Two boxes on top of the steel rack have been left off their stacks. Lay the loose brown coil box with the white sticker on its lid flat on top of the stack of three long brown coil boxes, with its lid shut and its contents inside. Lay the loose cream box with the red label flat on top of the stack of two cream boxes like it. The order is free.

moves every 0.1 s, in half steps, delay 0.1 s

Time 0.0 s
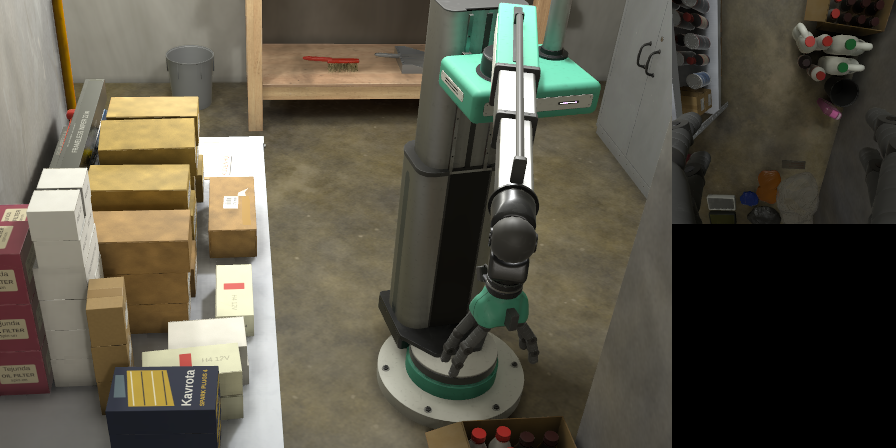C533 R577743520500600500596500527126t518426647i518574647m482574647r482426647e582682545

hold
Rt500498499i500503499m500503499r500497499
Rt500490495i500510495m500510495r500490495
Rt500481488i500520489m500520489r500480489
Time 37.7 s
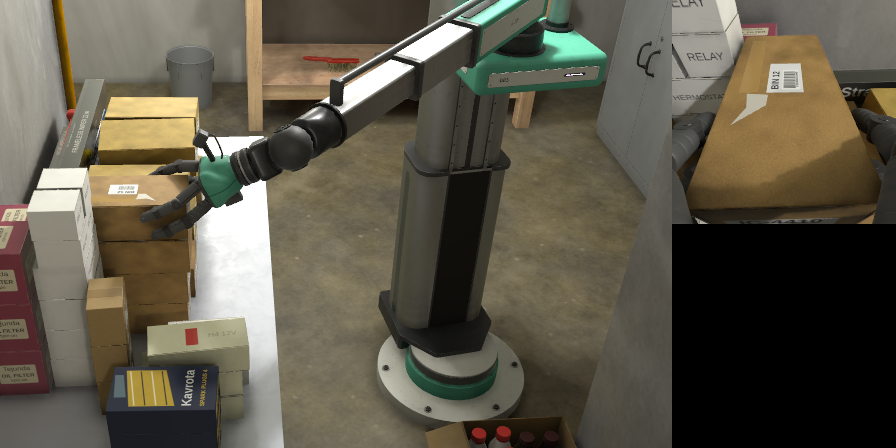C533 R434689546410542490489500599105t518439647i518560647m482561647r482439647e503663573

R539492504500500504500
R553494507498500505500
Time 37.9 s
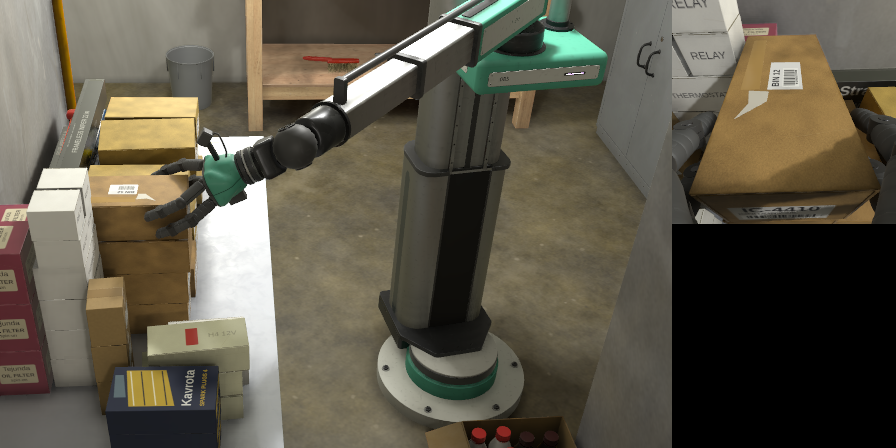C533 R437688546410541490489500599105t518439647i518560647m482561647r482439647e508662574

R565494508
R572496505501498502500
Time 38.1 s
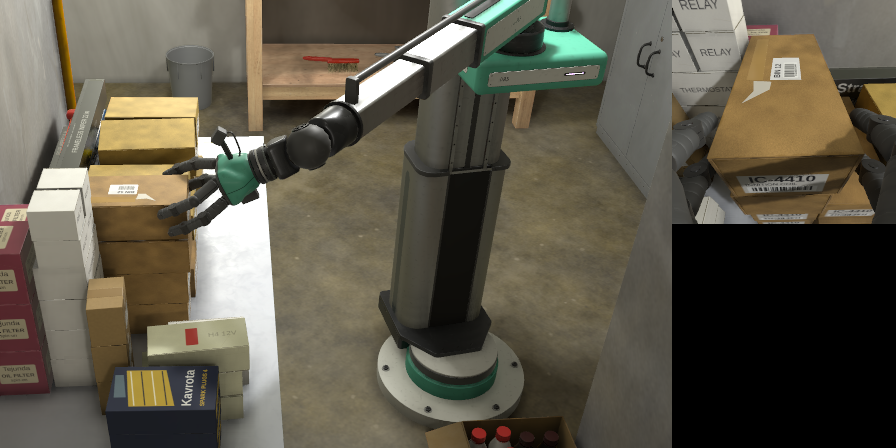C533 R444687547409540489489500599105t518439647i518560647m482560647r482439647e515662575

R574496499501496502500
R569500497501494502500
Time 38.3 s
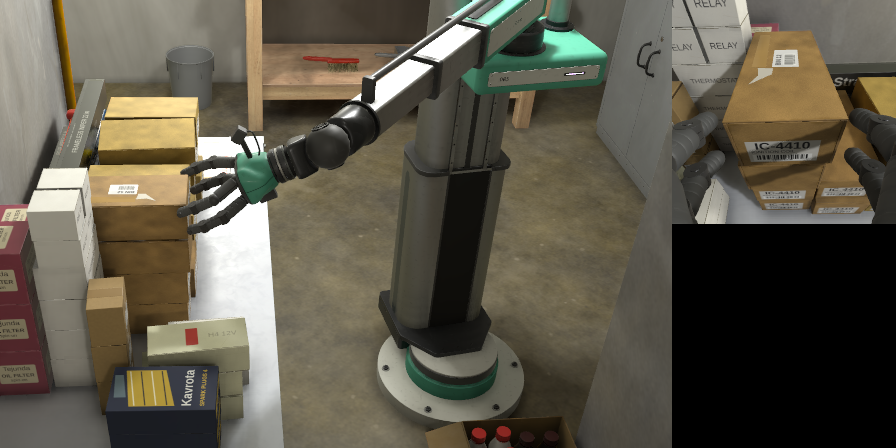C533 R452686547409539488487500599105t518439647i518560647m482560647r482439647e522662576

R558500493500494500500
R548500494500494500500
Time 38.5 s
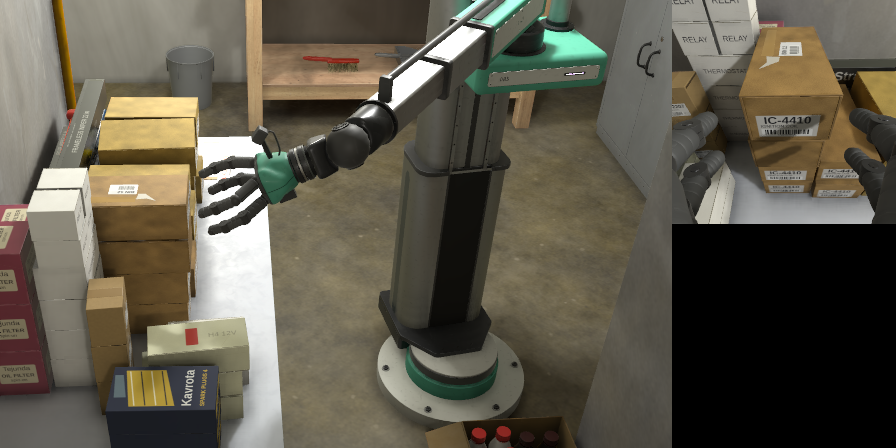C533 R459686547409539486485500599105t518439647i518560647m482560647r482439647e528662577

R539502493500494500500
R524502496
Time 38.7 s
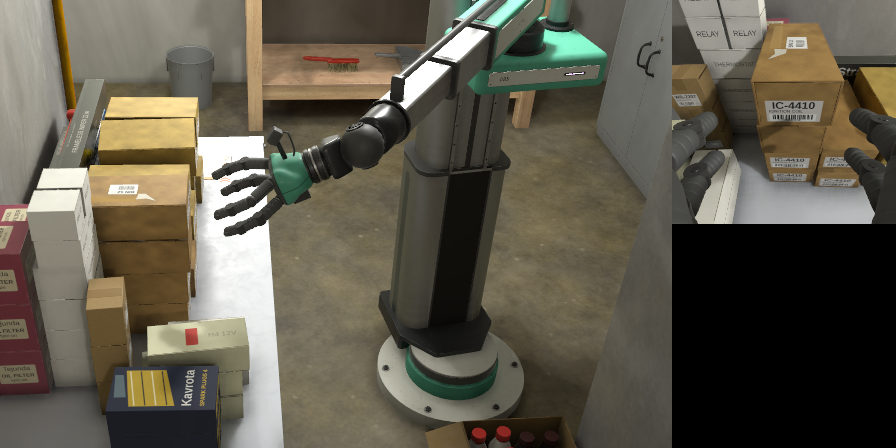C533 R463686546409539485483500599105t518439647i518560647m482560647r482439647e530662578

R510500498
hold
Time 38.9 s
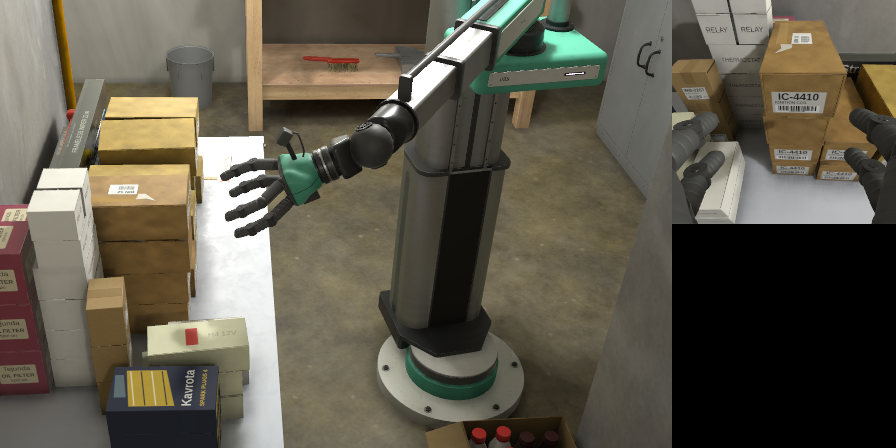C533 R466686545409539483482500598105t518439647i518560647m482560647r482439647e533662578

hold
hold
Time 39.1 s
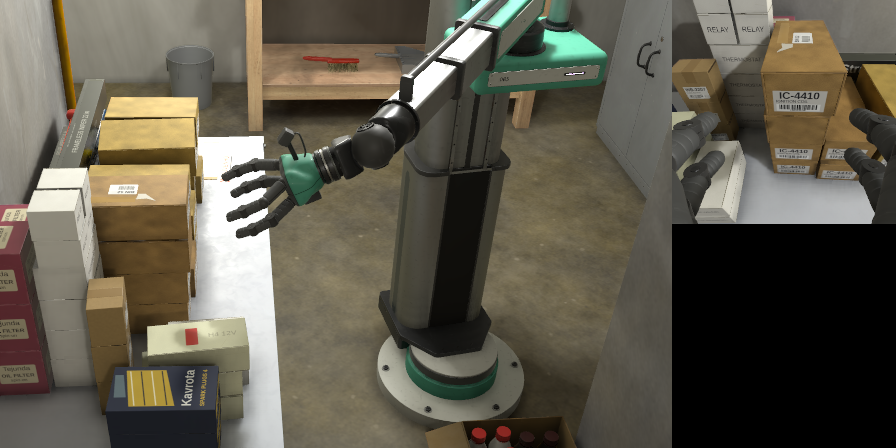C533 R467686545409539483482500598105t518439647i518560647m482560647r482439647e533662578

hold
hold
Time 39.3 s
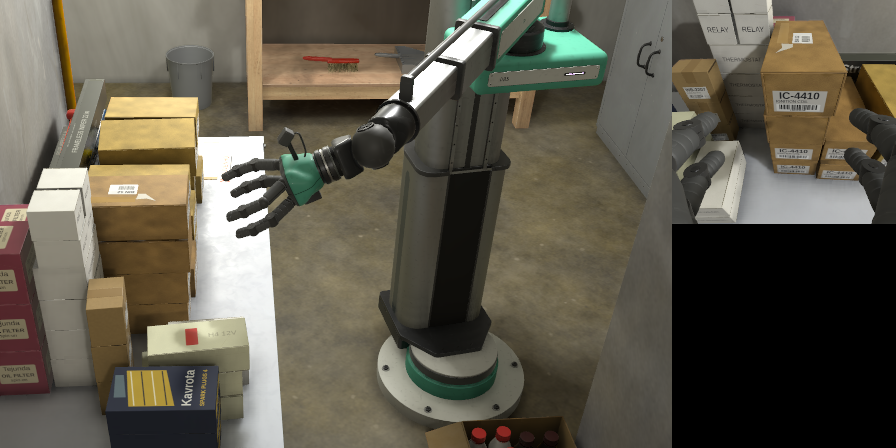C533 R467686545409539483482500598105t518439647i518560647m482560647r482439647e533662578

hold
hold
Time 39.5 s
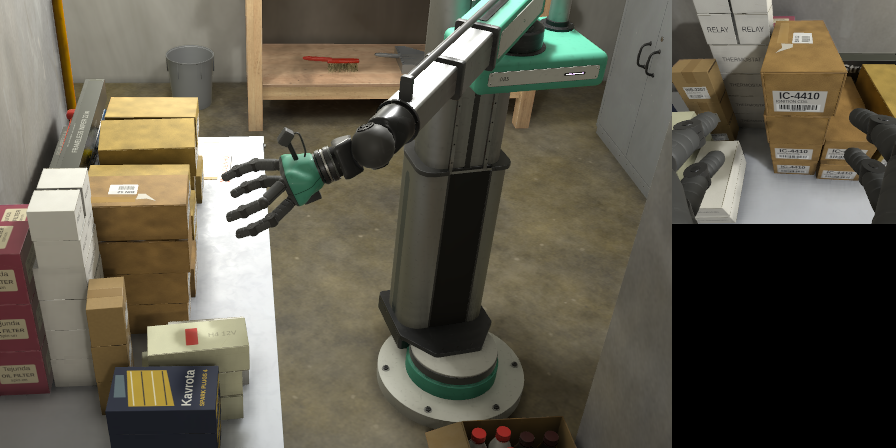C533 R467686545409539483482500598105t518439647i518560647m482560647r482439647e533662578

hold
hold
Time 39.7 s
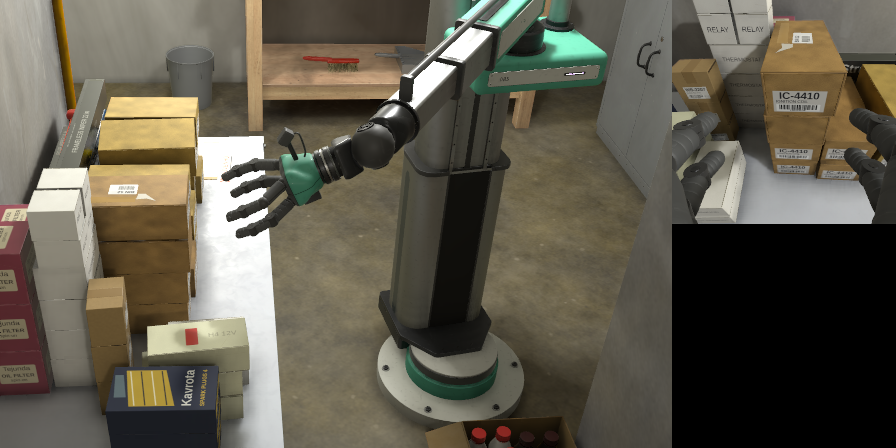C533 R467686545409539483482500598105t518439647i518560647m482560647r482439647e533662578

done
